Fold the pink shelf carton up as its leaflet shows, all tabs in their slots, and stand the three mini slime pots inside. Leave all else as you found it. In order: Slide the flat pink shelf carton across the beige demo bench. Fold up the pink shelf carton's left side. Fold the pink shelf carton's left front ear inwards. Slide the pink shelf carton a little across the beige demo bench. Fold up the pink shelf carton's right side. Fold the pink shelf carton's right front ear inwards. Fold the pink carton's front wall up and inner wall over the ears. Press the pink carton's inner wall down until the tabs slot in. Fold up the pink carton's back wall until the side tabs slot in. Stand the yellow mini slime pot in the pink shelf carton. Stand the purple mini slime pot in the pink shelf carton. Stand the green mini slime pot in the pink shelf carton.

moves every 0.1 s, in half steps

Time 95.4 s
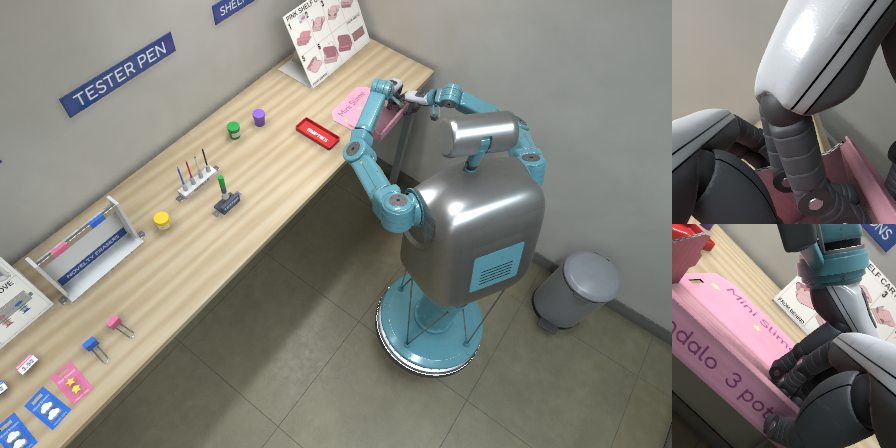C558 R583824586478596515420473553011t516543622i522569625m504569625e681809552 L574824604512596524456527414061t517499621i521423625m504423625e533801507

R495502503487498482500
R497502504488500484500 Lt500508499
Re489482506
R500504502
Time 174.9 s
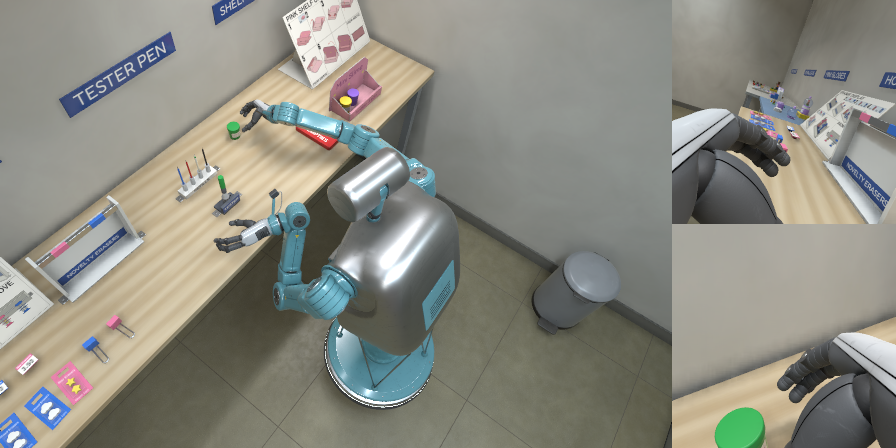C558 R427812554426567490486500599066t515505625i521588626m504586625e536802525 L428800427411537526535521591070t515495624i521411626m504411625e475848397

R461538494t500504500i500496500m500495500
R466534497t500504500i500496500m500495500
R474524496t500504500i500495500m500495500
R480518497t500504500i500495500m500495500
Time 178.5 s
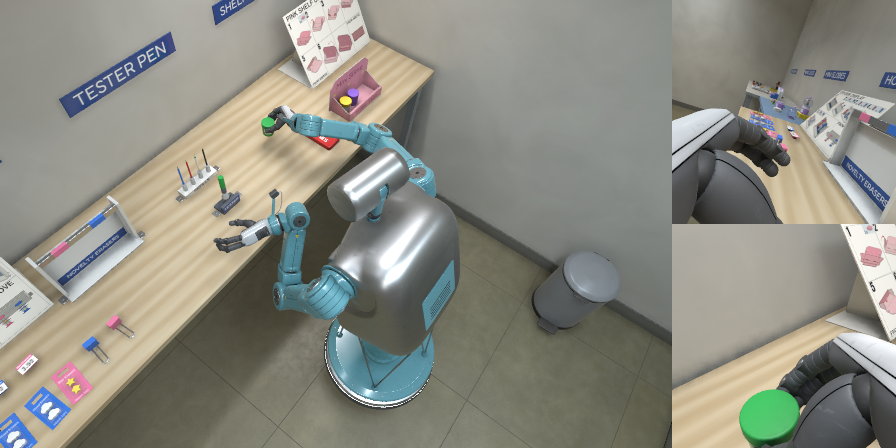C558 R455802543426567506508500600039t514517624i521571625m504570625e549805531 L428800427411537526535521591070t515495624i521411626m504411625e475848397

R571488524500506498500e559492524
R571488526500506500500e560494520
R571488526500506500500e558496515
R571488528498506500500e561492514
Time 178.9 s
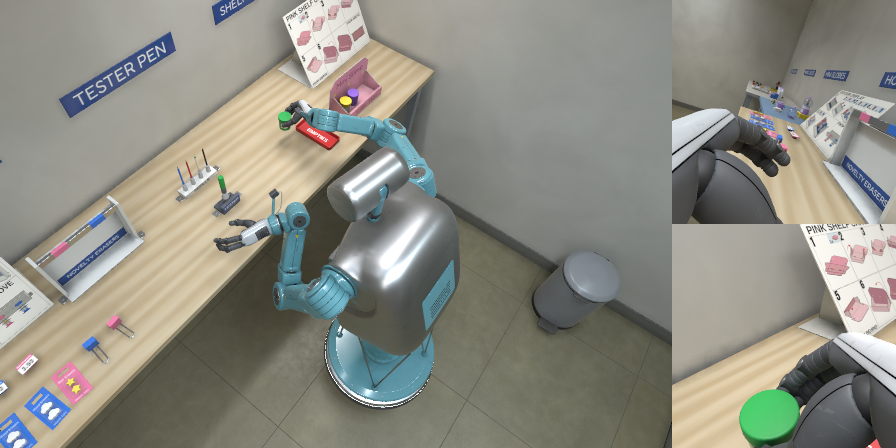C558 R470799548426567509512500599039t514517624i521571625m504570625e562804536 L428800427411537526535521591070t515495624i521411626m504411625e475848398

R568488529500506500500e561490512
R568490533500506500500e564490508
R568490533500506498500e564488506
R568490533500506498500e566486503
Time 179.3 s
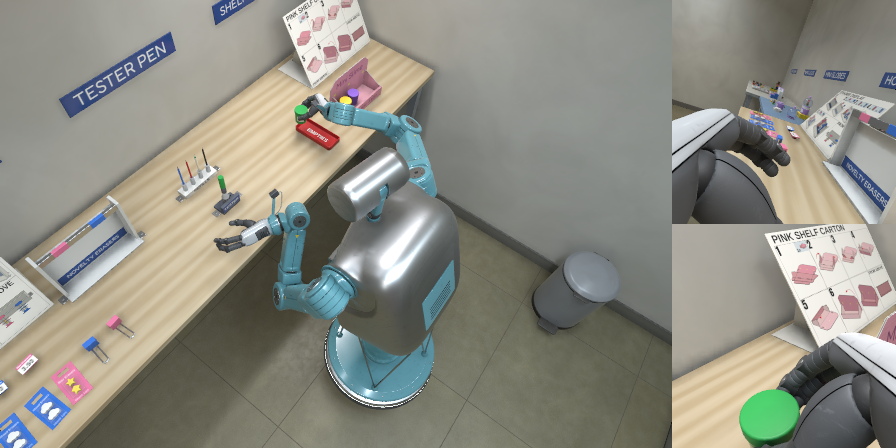C558 R484797555427567512516500599039t514517624i521571625m504570625e575802538 L428800427411537526535521591070t515495624i521411626m504411625e475848398

R565492535500506500500e569484501
R567492537500508500500
R565492537500506500500
R565492539500506500500
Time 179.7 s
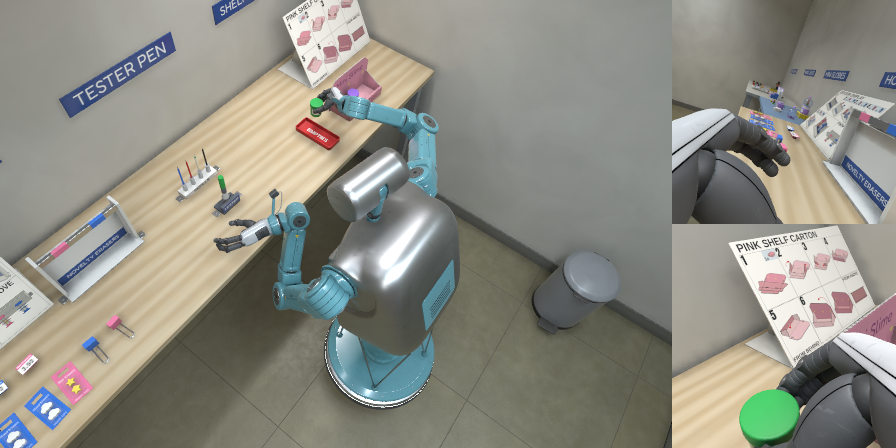C558 R498795563427567516521500598038t514517624i521571625m504570625e590799537 L428800427411537526535521591070t515495624i521411626m504411625e475848398

R565494539500506500500
R564494541500506500500
R562494542500506500500
R562496544500506500500
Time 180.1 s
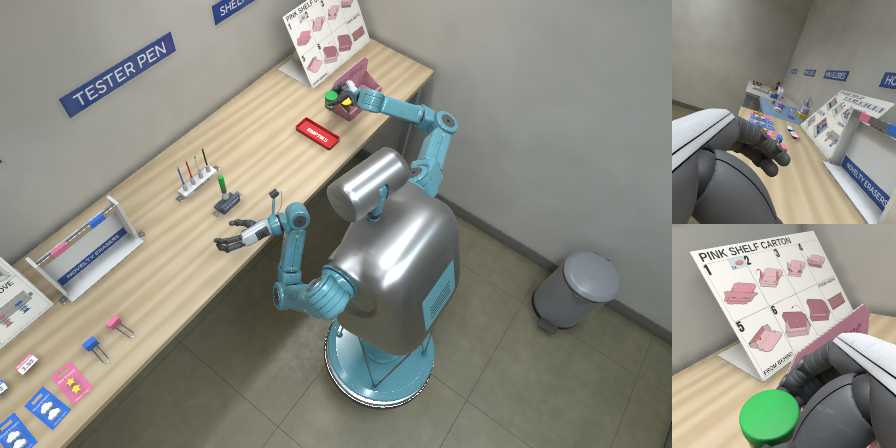C558 R511794572428567519525500597038t514517624i521571625m504570625e605792534 L428800427411537526535521591070t515495624i521411626m504411625e475848398

R561498546500506500500
R561498548500508500500
R559498548500508498500
R557500550500506498500
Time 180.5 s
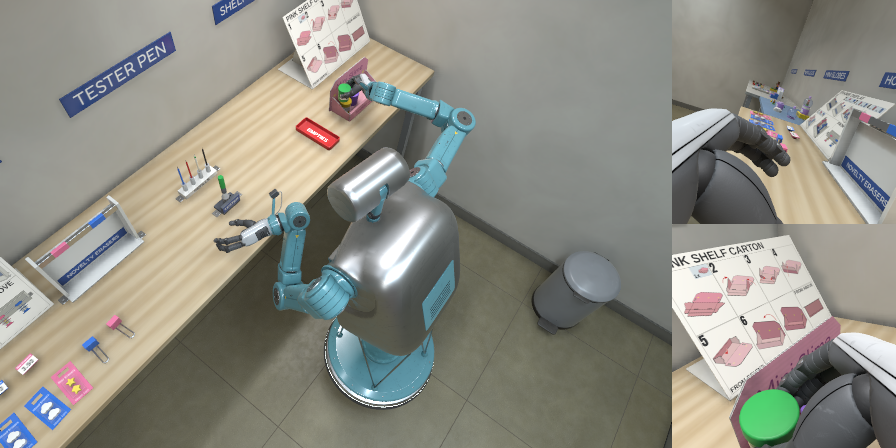C558 R523794582429567522530500595038t514517624i521571625m504570625e617782528 L428800427411537526535521591070t515495624i521411626m504411625e475848398

R555502551500506500500
R554504553500508500500
R552506553500508500500
R550508557500508500500
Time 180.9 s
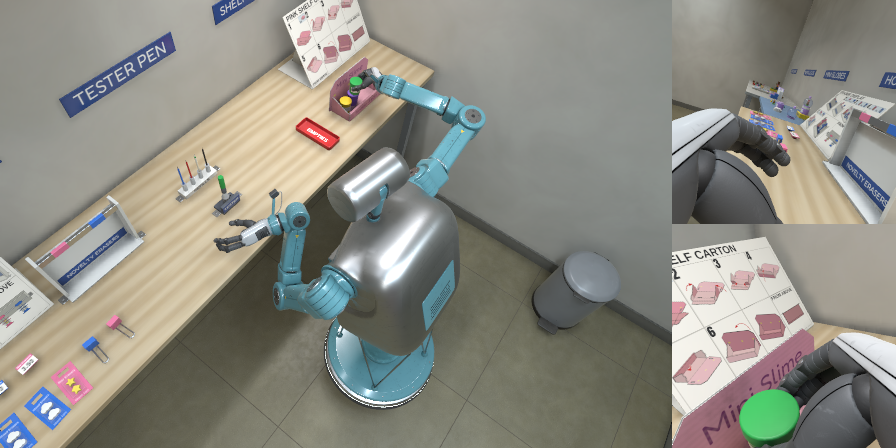C558 R534795593430567526534500594038t514517624i521571625m504570625e623775523 L428800427411537526535521591070t515495624i521411626m504411625e475848398

R547510558500508500500
R541512559500508500500
R535512556500508500500
R527512547500506500500
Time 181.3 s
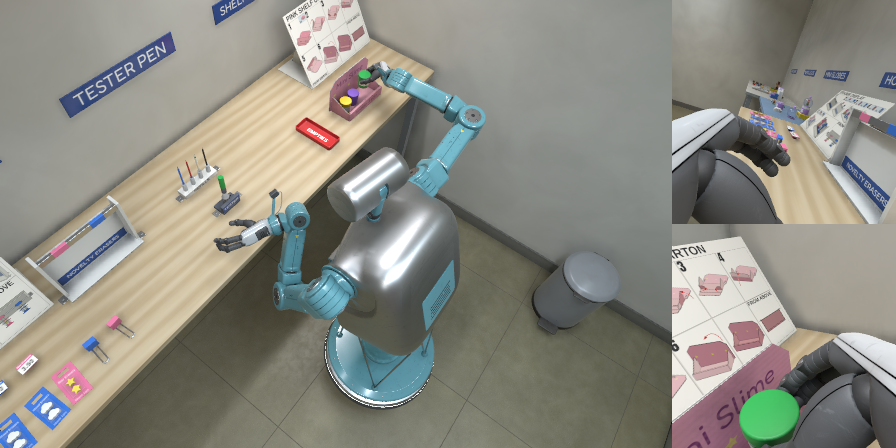C558 R543798605432567529539500592038t514517624i521571625m504570625e623774523 L428800427411537526535521591070t515495624i521411626m504411625e475848398

R519510535500504500500
R509504518
R503500507
hold
hold
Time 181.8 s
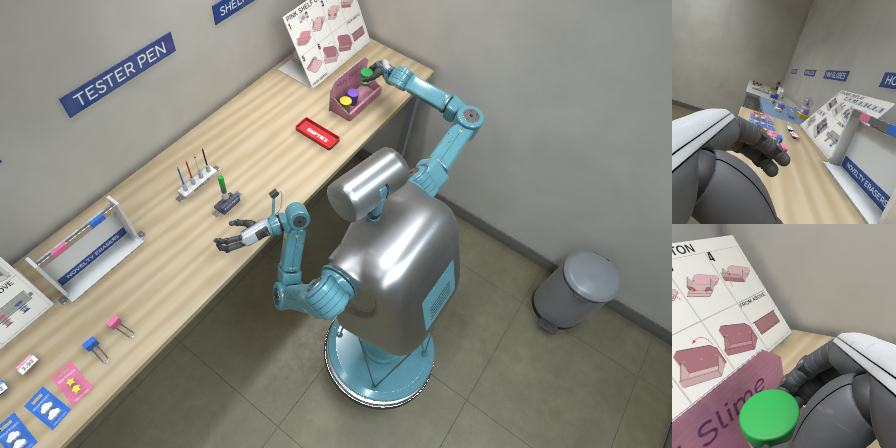C558 R544799609432567530540500592038t514517624i521571625m504570625e622776524 L428800427411537526535521591070t515495624i521411626m504411625e475848398

R500516500
R498532500
R500546500
R500552500
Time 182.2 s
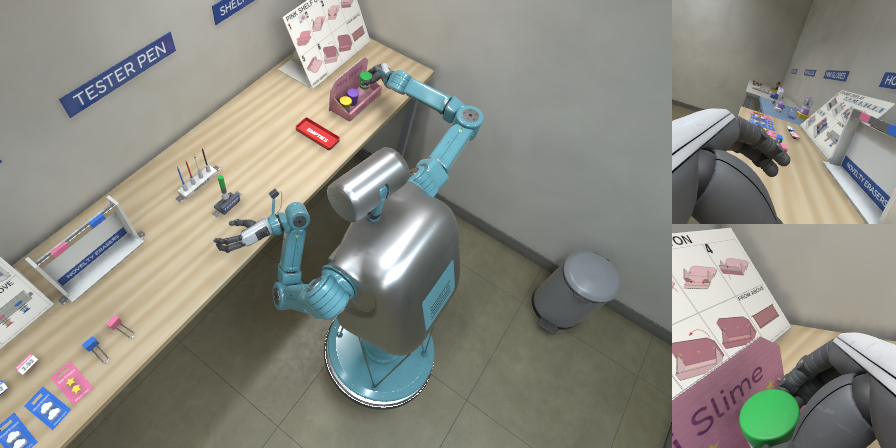C558 R544804609432567530540500592038t514517624i521571625m504570625e622776524 L428800427411537526535521591070t515495624i521411626m504411625e475848398

R500556498
R500554500
R500546500
R500534500
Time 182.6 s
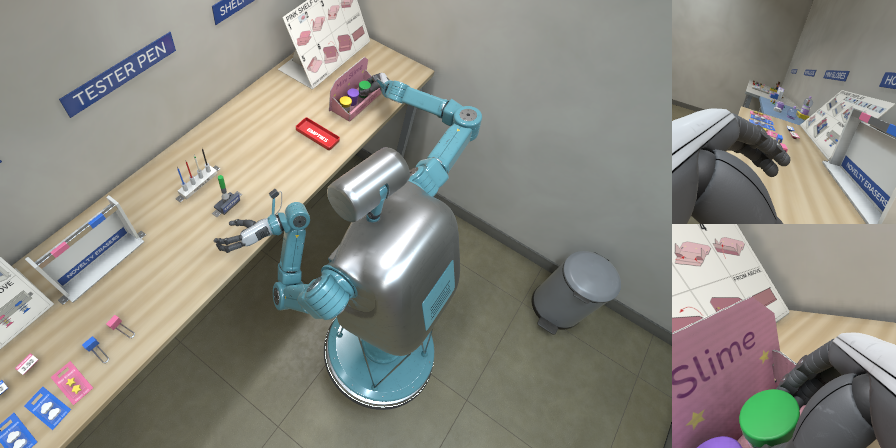C558 R544815609432567530540500592038t514517624i521571625m504570625e622777524 L428800427411537526535521591070t515495624i521411626m504411625e475848398

R500524500
R500516500
R500508500
hold
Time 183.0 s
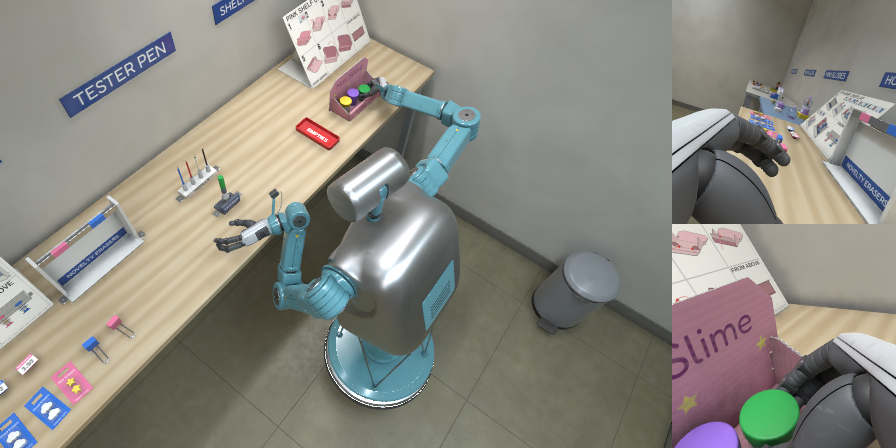C558 R544819609432567530540500592038t514517624i521571625m504570625e622778525 L428800427411537526535521591070t515495624i521411626m504411625e475848398

hold
Rt501511499i500494499m500496499
R500500500t500504500i500498500m500499500
Rt500499500i500501500m500501500
Rt500499500i500501500m500501500
Rt500499500i500502500m500502500
Rt500498500i500502500m500503500
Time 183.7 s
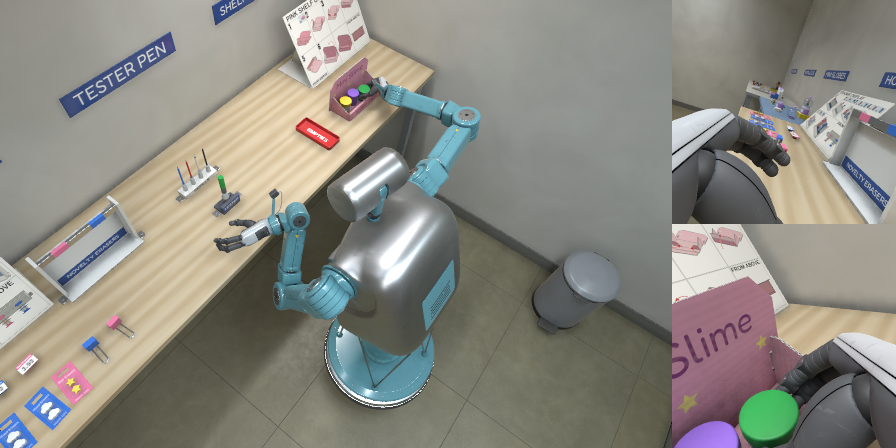C558 R544819609432567530540500592043t514514625i521573626m504572626e621778525 L428800427411537526535521591070t515495624i521411626m504411625e475848398

Rt500495500i500507500m500507500
Rt501494500i500509500m500510500
Rt501498500
hold
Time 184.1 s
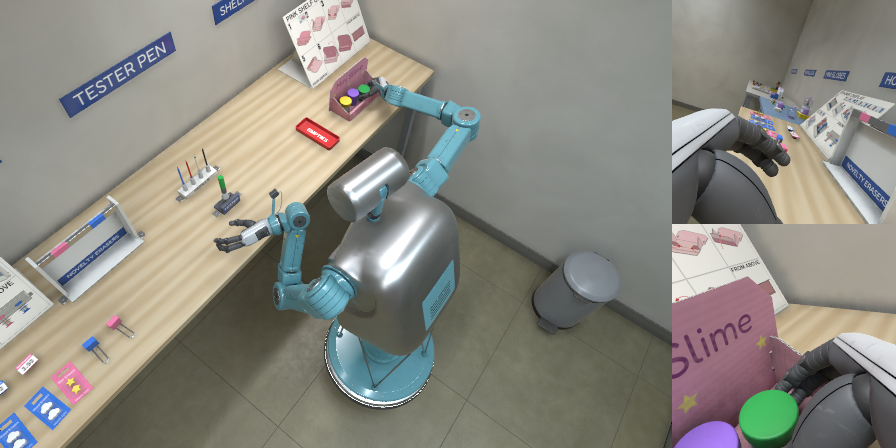C558 R544819609432567530540500592057t515510625i521582626m504582626e621778525 L428800427411537526535521591070t515495624i521411626m504411625e475848398

hold
Rt500501500
R500496500
R500484500
R500472500
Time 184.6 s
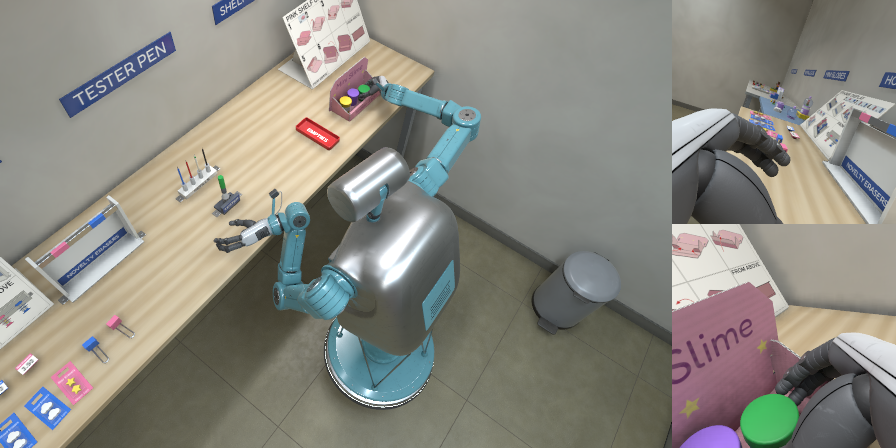C558 R544817609432567530540500591056t515511625i521582626m504583626e622777525 L428800427411537526535521591070t515495624i521411626m504411625e475848398

R505460497
R509454493
R516446486e517476482
R526442478e525470474
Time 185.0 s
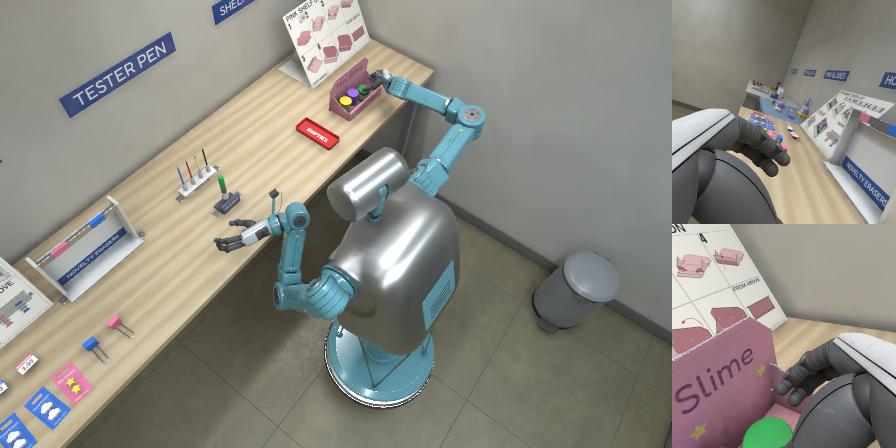C558 R547807607432567530540500591056t515511625i521582626m504583626e624774523 L428800427411537526535521591070t515495624i521411626m504411625e475848398

R542442466
R554446456
R565450448
R568456444500500500500
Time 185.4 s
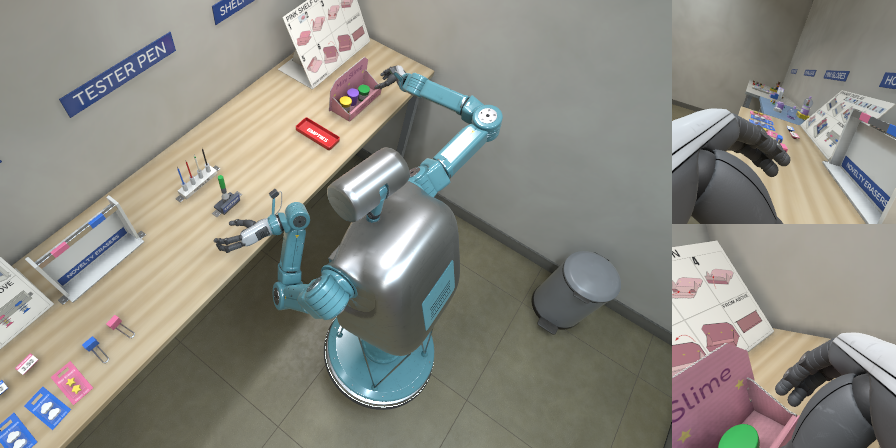C558 R559796598432567530541500591056t515511625i521582626m504583626e632762511 L428800427411537526535521591070t515495624i521411626m504411625e475848398

R556466452
R538476468
R519488485
R507496495
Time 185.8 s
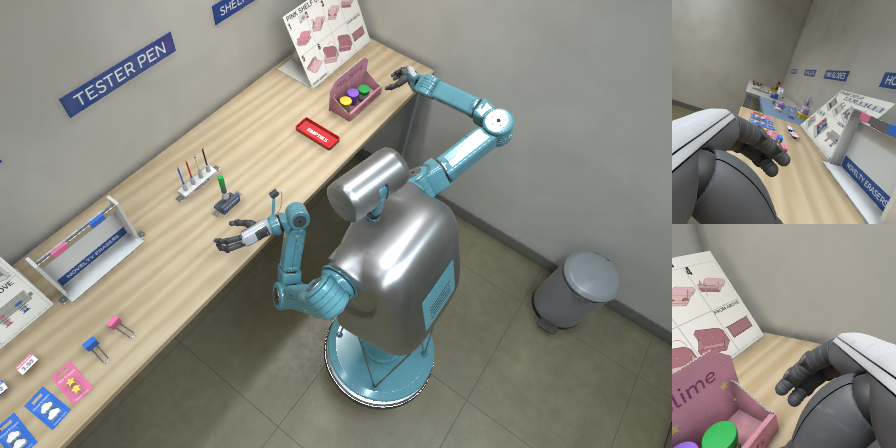C558 R566791592432567530541500591056t515511625i521582626m504583626e637756500 L428800427411537526535521591070t515495624i521411626m504411625e475848398

hold
hold
hold
hold
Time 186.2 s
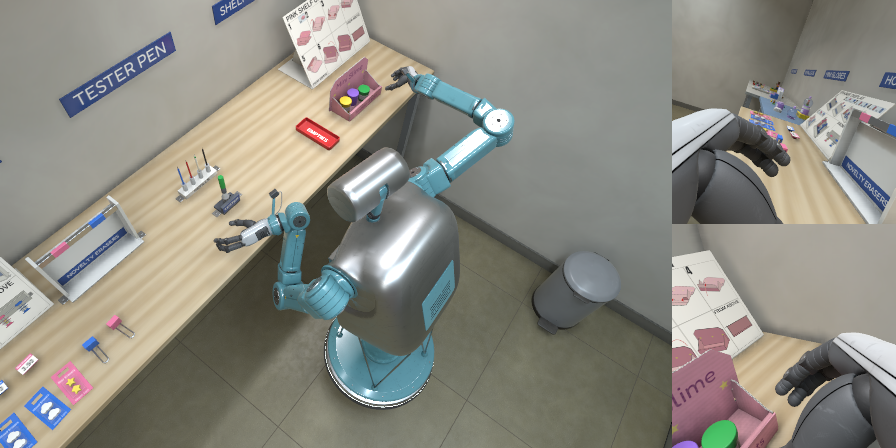C558 R566792592432567530541500591056t515511625i521582626m504583626e637756500 L428800427411537526535521591070t515495624i521411626m504411625e475848398

hold
hold
hold
hold
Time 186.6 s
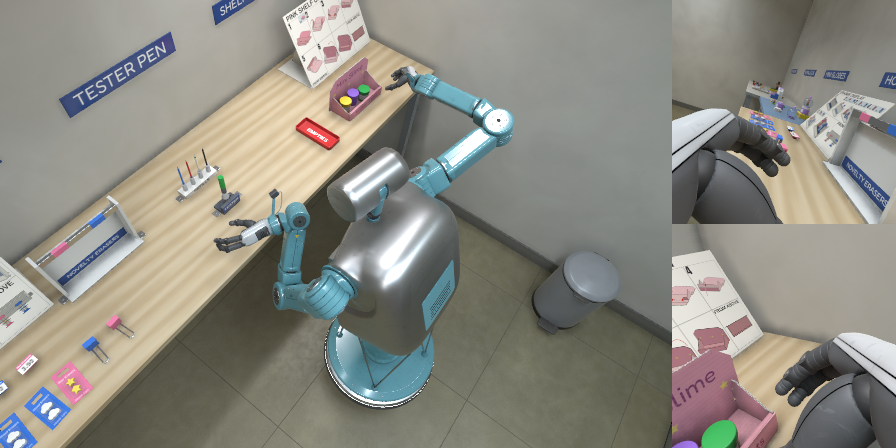C558 R566792592432567530541500591056t515511625i521582626m504583626e637756500 L428800427411537526535521591070t515495624i521411626m504411625e475848398

done
